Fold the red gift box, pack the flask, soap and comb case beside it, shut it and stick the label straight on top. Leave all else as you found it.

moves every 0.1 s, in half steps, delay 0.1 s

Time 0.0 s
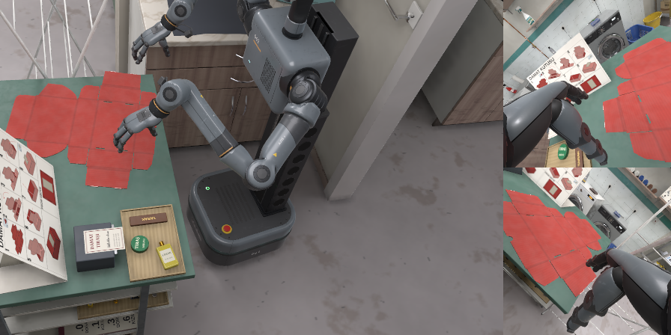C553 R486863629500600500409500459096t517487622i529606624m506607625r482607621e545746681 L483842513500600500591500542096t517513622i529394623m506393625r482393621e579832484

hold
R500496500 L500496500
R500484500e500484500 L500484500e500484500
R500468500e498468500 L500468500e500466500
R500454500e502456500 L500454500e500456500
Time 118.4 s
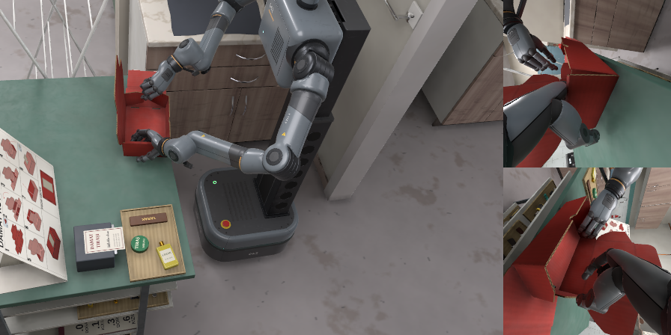C553 R484871591431571514480500402017t517523624i526569625m506544575r487540566e557831689 L485888534431571490514500401042t517483623i526424625m506424625r485423620e591808481

L500498494
hold
hold
hold
L500506500
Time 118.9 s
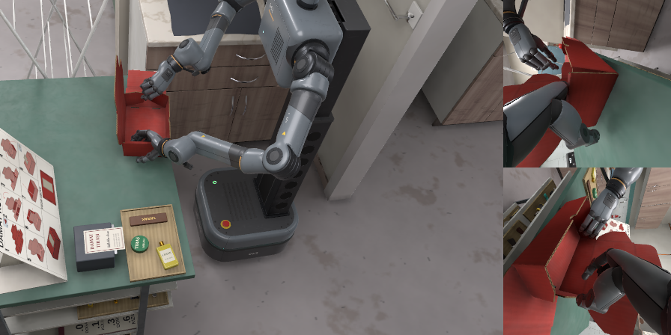C553 R484871591431571514480500402017t517523624i526569625m506544575r487540566e557831689 L485887533431571490513499401042t517483623i526424625m506424625r485423620e590807480

L500512500
L500514500
L500518500
L501520498
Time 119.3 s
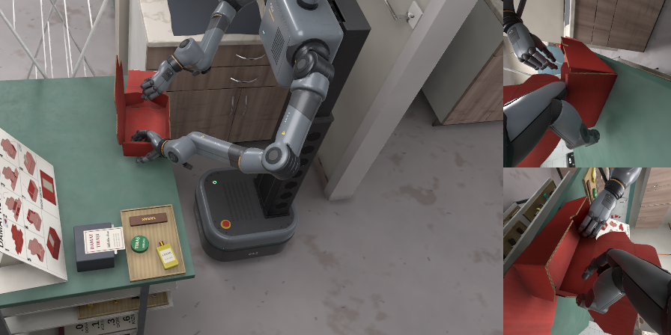C553 R484871591431571514480500402017t517523624i526569625m506544575r487540566e557831689 L485889533431572490514500401042t517483623i526424625m506424625r485423620e589808481

L499518496
L500518494
hold
hold
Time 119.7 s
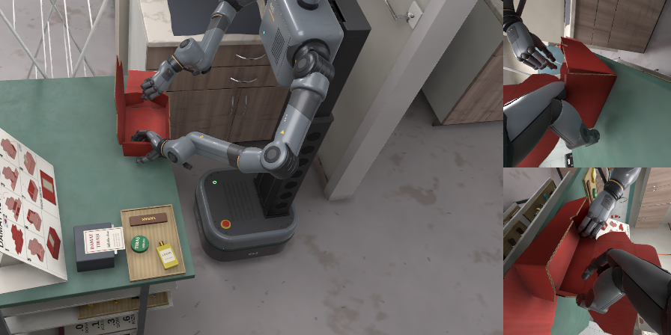C553 R485871591431571514480500402017t517523624i526569625m506544575r487540566e557831689 L485889534432572491513500401042t517483623i526424625m506424625r485423620e588807481

R502474505500500494500t500494500i501506500 L499512497t499494500i500505500m500505500r500504501
R509448512498502489500t500489500i501511500 L498508499
R506454517493506478500t500484500i502516500 L497504503499500504500t500495500i499505500m500505500r500504500
R503476522491508471500t500482500i502517500 L498500506t500496500i499505500m500505500r500505500
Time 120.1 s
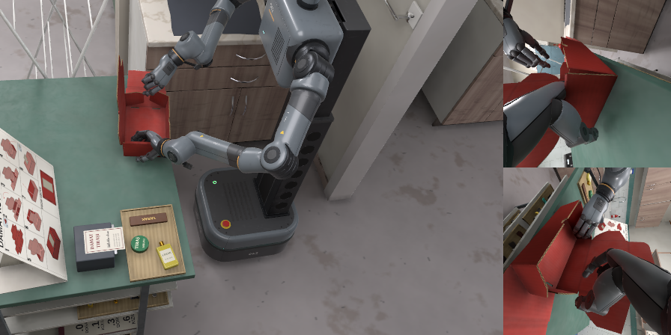C553 R486864593438577513478499402031t517514624i526579625m506544575r487540566e554827692 L485889534432573491513500401032t517477623i526429625m506429625r485427621e589808481

R501486526491508467500t500481500i502518500 L498498506499500502500i499505500m500505500r500505500
R502486529491508467500t500485500i501514500 L498496506t500497500i499506500m500505500r500505500
R502488529491508467500 Lt500497500i499506500m500505500r500505500
R502490529491506467500 Lt500497500i499506500m500505500r500505500
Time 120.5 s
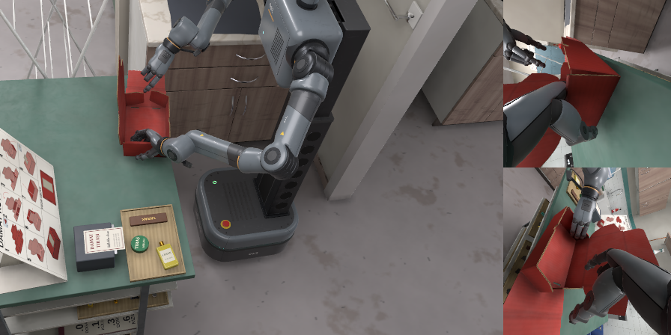C553 R487861598456589511473498404060t517495624i528598625m506544575r487540566e552823696 L485889535432572491514500401024t517475623i525435625m506434625r486432621e589809481

R502488529489506466500 L500498500t500496500i499506500m500505500r500505500
R498490529491508467500 Li499506500m500505500r500505500
R496492528491508467500 Lt500496500i499507499m500505499r500505500
R494492528491508467500 Lt500496500i499507499m500506499r500505500
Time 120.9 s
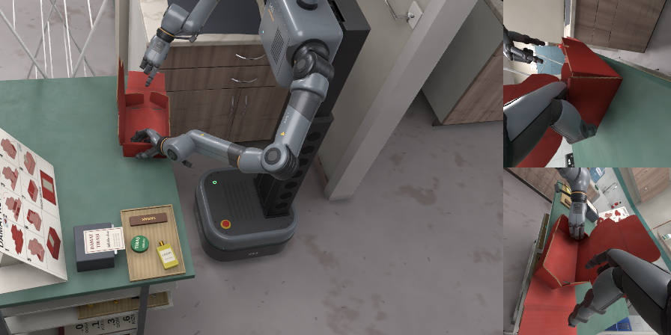C553 R488860604480598506467499405062t517493624i528599625m506544575r487540566e550815701 L485888535431572491514500401014t517471623i525441625m506440625r486438621e590809481

R491494531494504470500 Lt500496500i499506499m500505500r500505500
R488494534499498474500 L500500500t500501500i500501500m500504500r500505500
R481494540506486483500 L496500501500498500500t500499500i500501500m500499500r501506500
R473494544512476491500 L487500500500494500500t501488497i499507498m500502499r501507500
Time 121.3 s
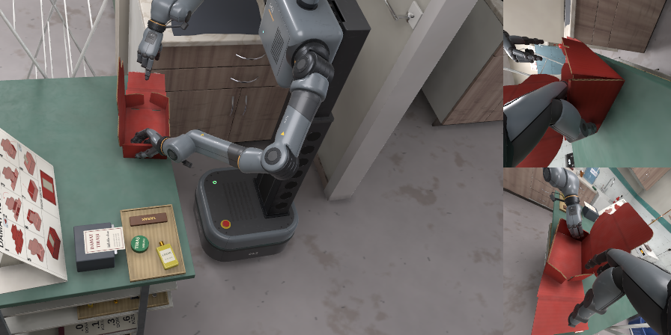C553 R486858613501600504469504405062t517493624i528599625m506544575r487540566e546807704 L484888535431572490514500401009t517470624i524445625m506445625r487445621e590810482

R466496547517470495500 L477500498500490500500t503476492i499513495m500505497r500506499
R459498547518470496500 L470500495500486500500t504469487i499516492m500508496r501507497
R458500546516470497500 L465500496500484500500i499516492m500506497r501508497
R461500541514472497500 L467500497499484502500i499518491m500507497r501506497
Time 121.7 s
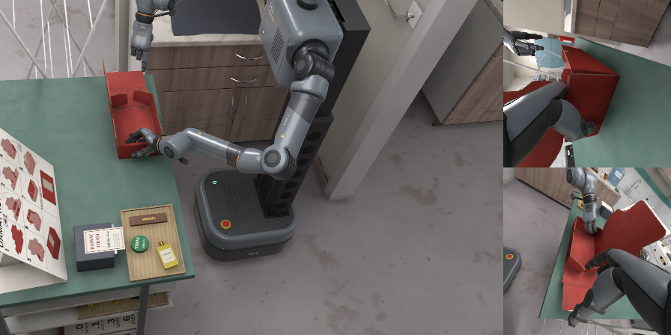C553 R478858623501599516491516402062t517493624i528599625m506544575r487540566e539802702 L479888534433572484523500403004t517466623i524446625m506446623r487447622e590817486

R476500525510482497500 L479500499499490502500t503472489
Lr501506497
hold
R500498500502500501500
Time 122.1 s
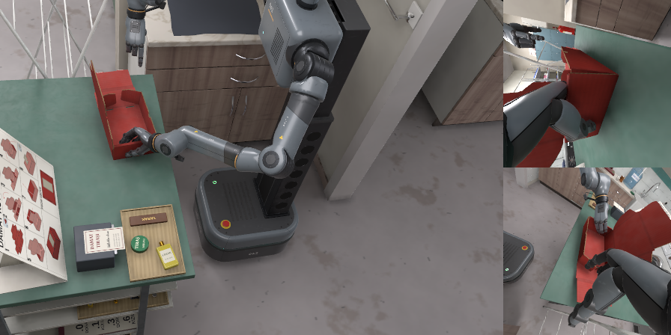C553 R474858627501598520500520402062t517493624i528599625m506544575r487540566e536801700 L476888534433572481528500404004t517466623i524446625m506446624r487448622e590820489

hold
hold
hold
Rt500499500i500501500m500500504r500500501
Rt500497499i500503499m500503520r500498513
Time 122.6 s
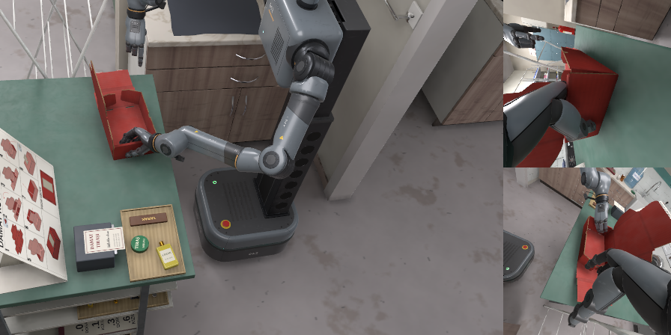C553 R474857627501598521500521402062t517493624i528599625m506544576r487540566e536801700 L476888534433572480528500404004t517466623i524446625m506446624r487448622e590821489

Rt500495499i501505499m500524542r500511539
Rt500495499i501506499m500555544r497546553
Rt500496499m500553528r495564540
Rm500536508r495555516
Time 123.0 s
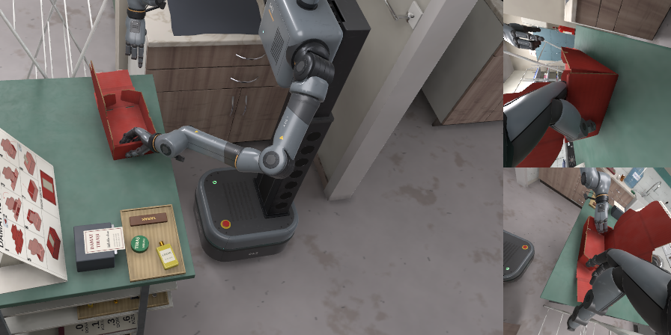C553 R474857627501598521500521402092t517488622i529605624m506589625r485577622e536801700 L476888534433572480528500404004t517466623i524446625m506446624r487448622e590821489

Rm500518500
Rr499510498
hold
Rr500502499 L500500500502504501500
